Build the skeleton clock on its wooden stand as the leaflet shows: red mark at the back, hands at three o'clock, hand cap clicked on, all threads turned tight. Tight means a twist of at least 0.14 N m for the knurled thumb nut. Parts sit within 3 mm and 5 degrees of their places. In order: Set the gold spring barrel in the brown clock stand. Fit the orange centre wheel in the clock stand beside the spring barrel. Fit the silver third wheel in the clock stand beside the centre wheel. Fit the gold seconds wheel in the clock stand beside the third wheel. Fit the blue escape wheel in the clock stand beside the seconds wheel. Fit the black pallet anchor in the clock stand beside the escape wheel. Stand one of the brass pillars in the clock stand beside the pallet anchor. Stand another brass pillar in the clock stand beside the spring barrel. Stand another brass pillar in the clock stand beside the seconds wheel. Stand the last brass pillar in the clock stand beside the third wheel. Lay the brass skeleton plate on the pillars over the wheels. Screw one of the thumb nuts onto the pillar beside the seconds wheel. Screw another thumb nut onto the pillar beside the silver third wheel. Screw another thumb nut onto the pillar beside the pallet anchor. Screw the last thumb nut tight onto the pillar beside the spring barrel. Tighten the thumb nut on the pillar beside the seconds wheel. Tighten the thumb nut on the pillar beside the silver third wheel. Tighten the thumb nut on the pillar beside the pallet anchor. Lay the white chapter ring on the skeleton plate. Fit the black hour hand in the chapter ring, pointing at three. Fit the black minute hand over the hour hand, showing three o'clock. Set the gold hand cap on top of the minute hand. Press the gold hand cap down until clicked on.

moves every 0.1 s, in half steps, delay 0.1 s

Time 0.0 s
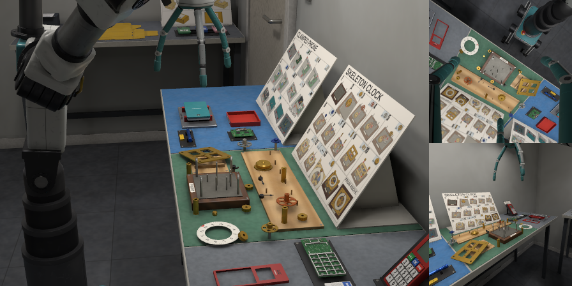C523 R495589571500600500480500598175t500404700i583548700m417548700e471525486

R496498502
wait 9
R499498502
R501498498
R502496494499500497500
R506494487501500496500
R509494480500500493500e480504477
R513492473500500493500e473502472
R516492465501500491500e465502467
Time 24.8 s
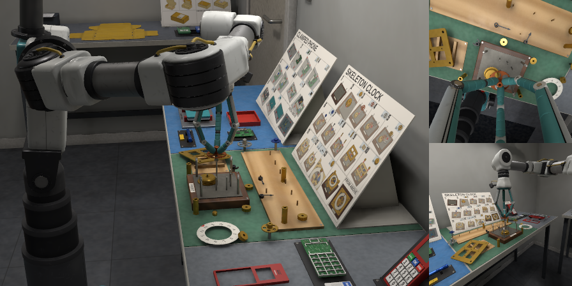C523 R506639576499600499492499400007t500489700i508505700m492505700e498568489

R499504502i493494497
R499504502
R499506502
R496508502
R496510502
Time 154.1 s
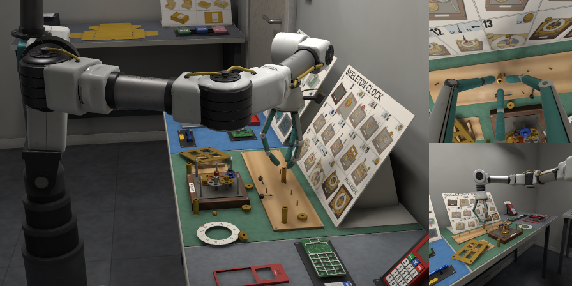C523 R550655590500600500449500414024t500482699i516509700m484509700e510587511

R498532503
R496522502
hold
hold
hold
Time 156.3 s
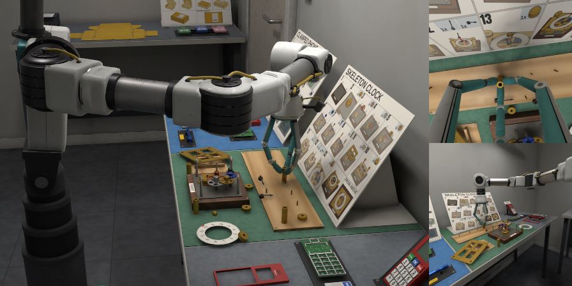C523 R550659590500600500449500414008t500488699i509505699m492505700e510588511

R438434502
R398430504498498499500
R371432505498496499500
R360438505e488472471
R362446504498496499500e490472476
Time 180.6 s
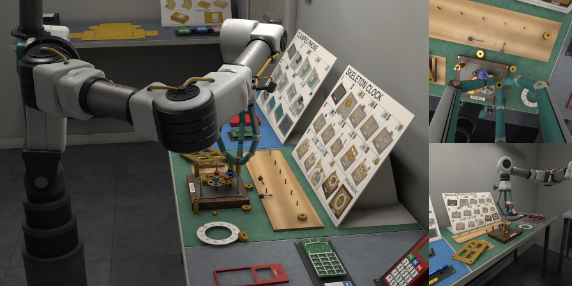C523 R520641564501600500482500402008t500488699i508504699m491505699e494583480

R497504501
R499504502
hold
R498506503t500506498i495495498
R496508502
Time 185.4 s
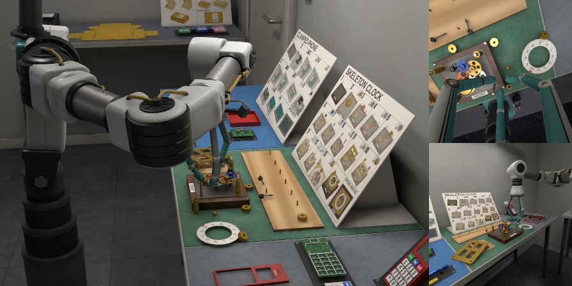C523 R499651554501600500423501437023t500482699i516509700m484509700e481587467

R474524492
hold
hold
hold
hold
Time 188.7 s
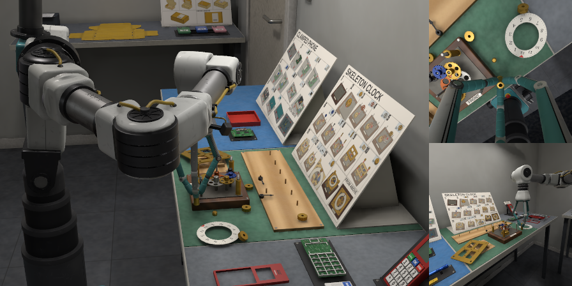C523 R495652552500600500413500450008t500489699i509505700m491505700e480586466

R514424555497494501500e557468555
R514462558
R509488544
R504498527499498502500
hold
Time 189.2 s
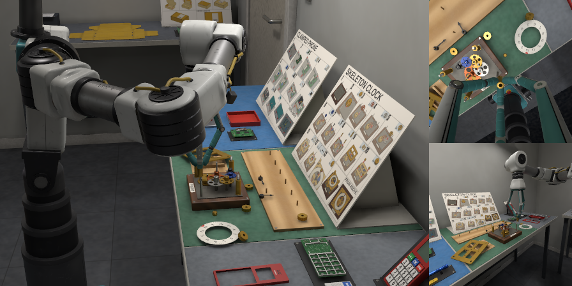C523 R497641561500600498415499448008t500489699i509505700m491505700e490582476

hold
hold
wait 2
R497500501498500499500
R497502501497500498500
R497504501
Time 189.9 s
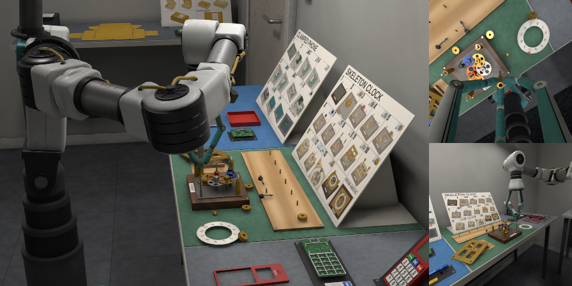C523 R497641561499600498415498447008t500489699i509505700m491505700e490582476

R497506501i492497497
hold
R497504501
hold
R498504503
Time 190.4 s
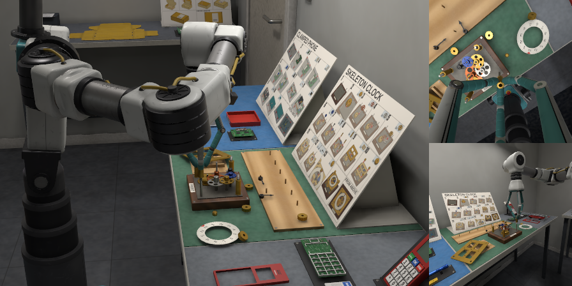C523 R497642561500600497415498447008t500489699i509505700m491505700e490582476

R498508503
R498512503
R497514501
R497514501
R497514501
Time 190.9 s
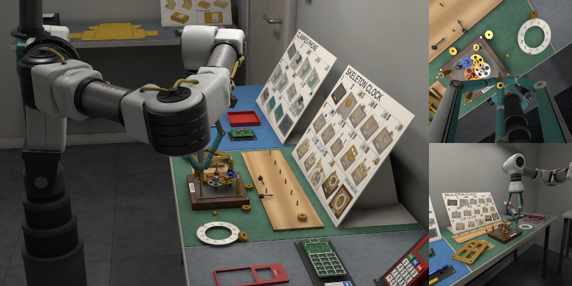C523 R497645561500600497415498447008t500489699i509505700m491505700e490583476

R499512502
R499498502
hold
hold
R496496502
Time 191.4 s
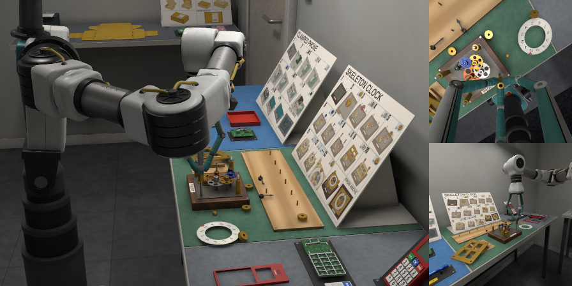C523 R497645561500600497415498447008t500489699i509505700m491505700e490584476

hold
Ri491498497m507496497
hold
R499500502
R499504502
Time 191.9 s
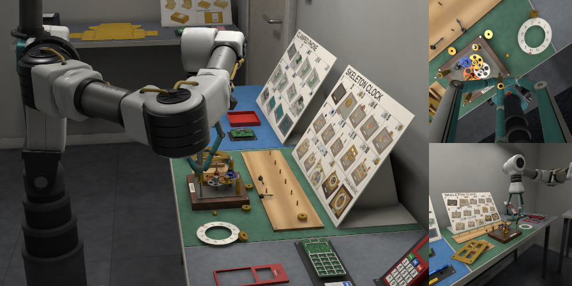C523 R497645561500600497415498447009t500490699i508506700m490505700e490584476

R499510502t500503499i493496497m509496497
R499512502
R499516502
R499514502
R496512502
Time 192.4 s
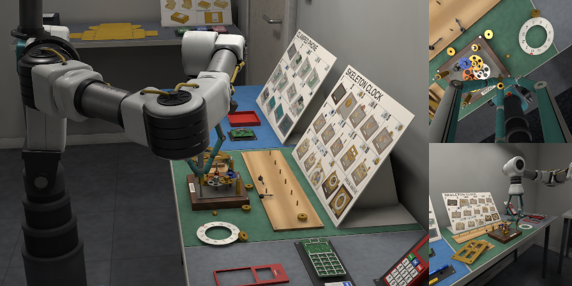C523 R497648561500600497415498447009t500489699i509506699m490505700e490585476

R497512501
R499512502
R499512502
R499512502
R499512502
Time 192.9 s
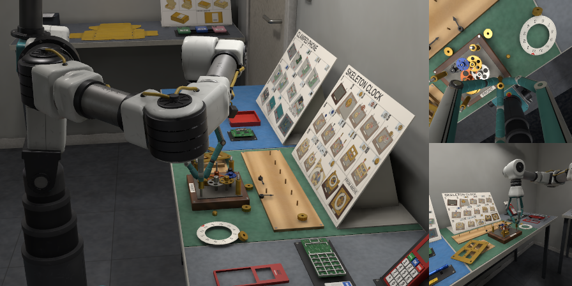C523 R497651561500600497415498447009t500489699i509506699m490505700e490586476

R499512502
R499512502
R499512502t500504499i493496497m509497497
R497512501
R497512501
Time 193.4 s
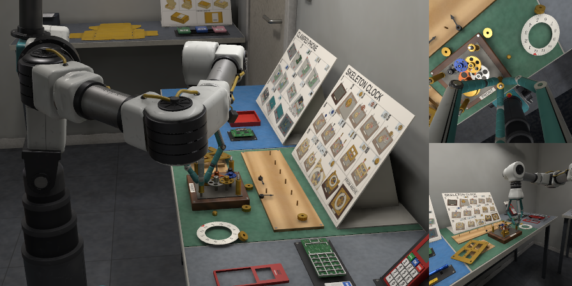C523 R498653561500600497415498447008t500489699i509505699m490505700e490587476

R499512502
R499508502
hold
hold
hold
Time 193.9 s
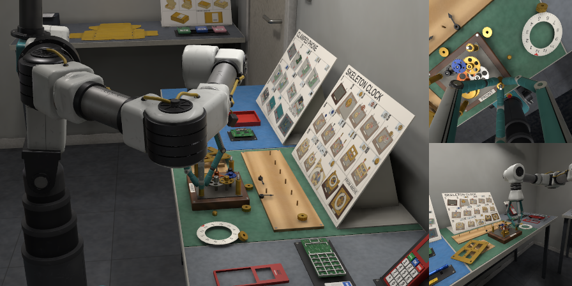C523 R498655561500600497415498447008t500489699i509505699m490506700e490588476

Rt500503499i494497498m507497498
Rt500501500i497499499m503499499
Rt500499500i501500500m499500500
Ri501501500
Rt500498500i502501500m499501500
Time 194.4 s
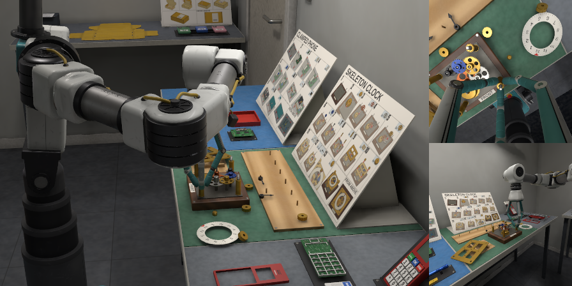C523 R498655561500600497415498447011t500488699i510506699m489506700e490588476

Rt500497500i502501500m499501500
Rt500496500i503502500m497502500
Rt500498500
Rt500499500i502501500m498501499
hold
Rt500499500
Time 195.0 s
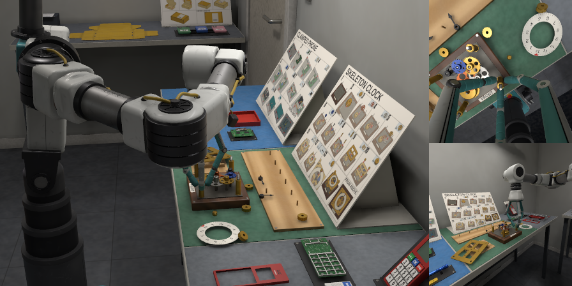C523 R498655561500600497415498447019t500484699i513508700m486508699e490588476

R496484502
R496468502
R496466502
R499474502
hold
R499494502
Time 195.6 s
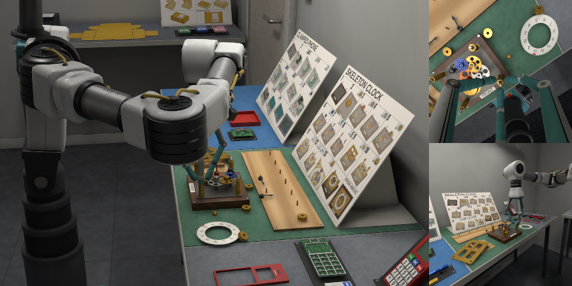C523 R498651561500600497415498447020t500484699i514508700m486508699e490587476

hold
hold
R497468515500506500500t500495500i505503500m496502500
R498444532498516499500t500490500i510506500m491505500
R499440577497544498500t500485500i514508500m487507500e558466575
R500458618493572496500t500484500i515509500m485509500
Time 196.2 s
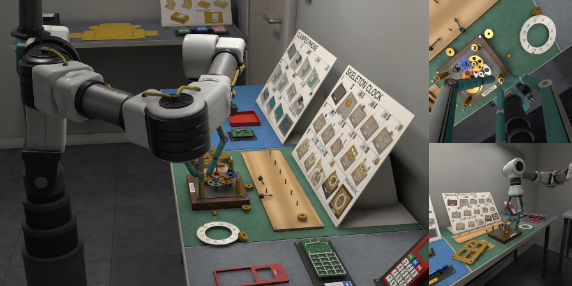C523 R498646563500600497413498451034t500476699i520512700m480512699e494584481

R501484643494588494500t500483500i515509500m485509500
R500504647493592493500t500483500i515509500m485509500
R500514637496586492500t500483500i515509500m485509500
R499518627496582492500t500483500i515509500m484509500
R499520620497576491500t500483500i515509500m484509500
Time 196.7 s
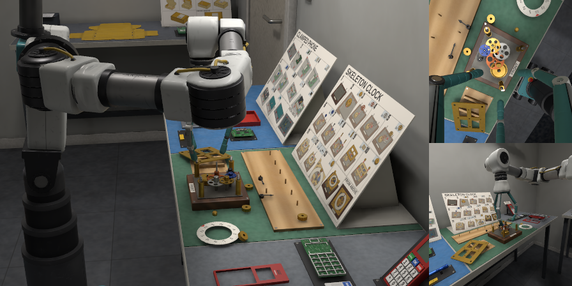C523 R498644589500600492400501504090t500448699i544526700m456526700e509581510

R498520614497574491500t500483500i515508500m485509500
R498520614497574491500t500483500i515508500m485509500
R498520614497574491500i511506500e517498615
R501522614499572490500
R500526611498572489500
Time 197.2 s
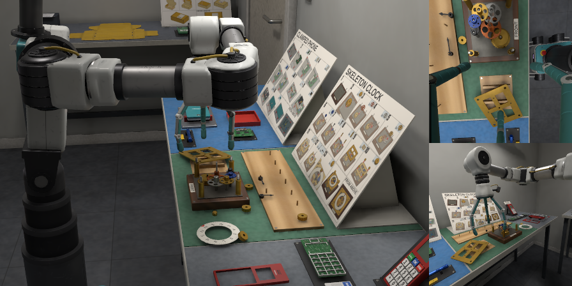C523 R499649611501599488415507552140t500423700i566538700m434538700e514581534

R499536603498570489500
R499546591498566489500
R498558568498552492500
R498562547500538493500
R498550525
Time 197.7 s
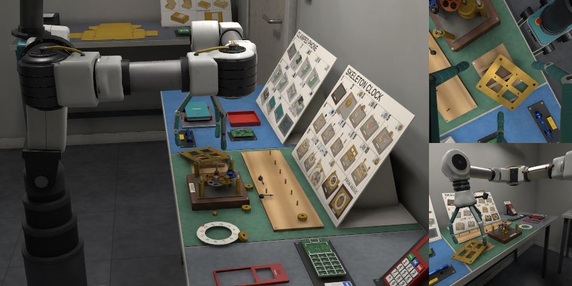C523 R499657628502599486444513582142t500423700i567539700m433539700e514585552

hold
hold
hold
hold
hold
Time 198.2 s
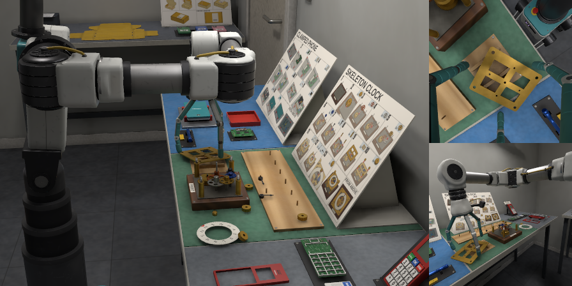C523 R499662630502599486450513586142t500423700i567539700m433539700e514587553

hold
R496502502
R496506502
R493510503500502500500
R496512502
R496512502
R497512501500500500500
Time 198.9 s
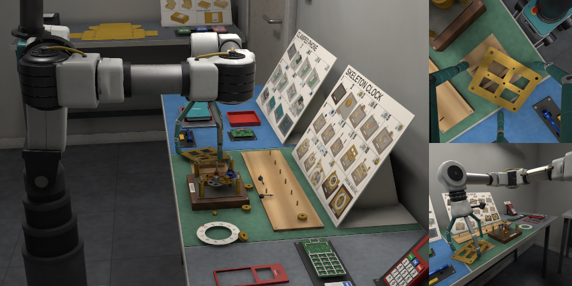C523 R499664630502599486451513586142t500423700i567539700m433539700e513588553

R497510501
hold
R498504499
hold
hold
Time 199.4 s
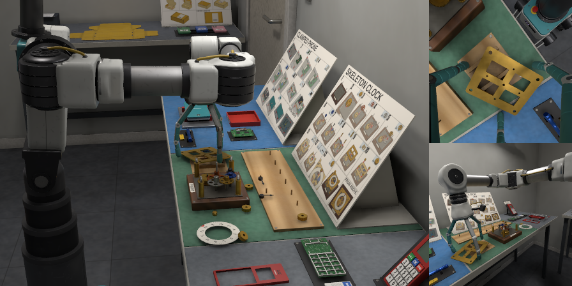C523 R499666630502599486451513586142t500423700i567539700m433539700e514589553

hold
Rt500503500i499499500m502498500
Rt500508500i494497500m507496500
Rt500512500i491495500m510494500
Rt500512500i491495500m510494500
Rt500512500i491495500m501499500
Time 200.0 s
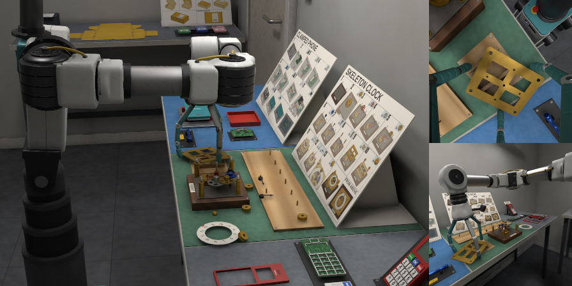C523 R499666630502599486451513586125t500433700i561535700m440535699e513589553

Rt500512500i502501500m499501500
Rt500501500i499500500m503499500
R498498503t500506500i489494501m517491501
Rt500510500i478487500m527485500
Rt500519498i471484499m529484499
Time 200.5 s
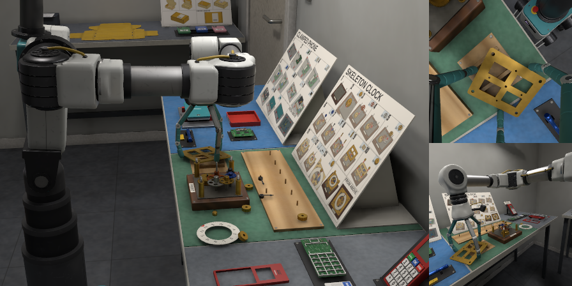C523 R499666630502599486451513586116t500442699i560533700m442532700e513589553

Rt500518499i471487499m527488499
Ri469490499m528491499
Rt500509500i468492499m530492499
Rt500507500i472490500m527490499
Ri476492500m528489499
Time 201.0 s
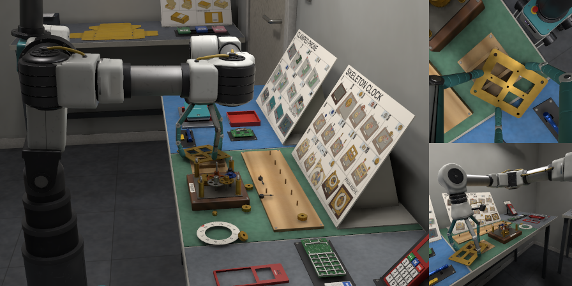C523 R499665630502599486450513586101t500455699i556527699m443527700e513589553

Ri476492500m527490499
hold
Rm526491499
R498504499t500497500i484497501m518496500
R498502499t500481501i499506501m502505501
Rt500470501i510512501m491511500
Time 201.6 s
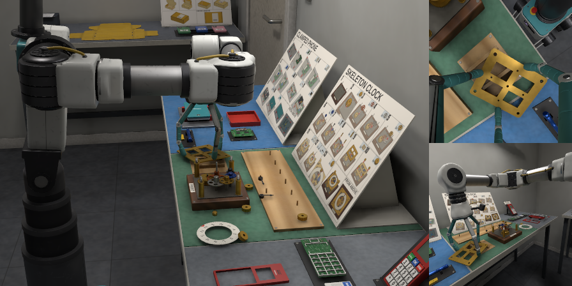C523 R499665630501599486451513586105t500449699i556527699m442527700e513589553

Rt500471500i512513500m490512500
Rt500486499i512511499m490509499
Ri505504499m496503499
Rt500501500i500500499m500500499
R497498501500500500500t500501500i498498500m501499500
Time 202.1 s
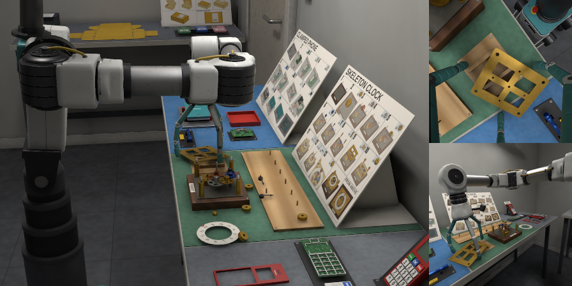C523 R499666630502599486450513586142t500423699i567539699m433539699e513589553

Rt500503500m502498500
R495498504t500503501i496497501m504497501
R493500507503502499500t500510501i487492502m513492502
R490500508t500503501i496498501m503498501
R489502509503504499500t500498499i502501499m497502499
R490502508503504499500i505504499
R489504509i503502499
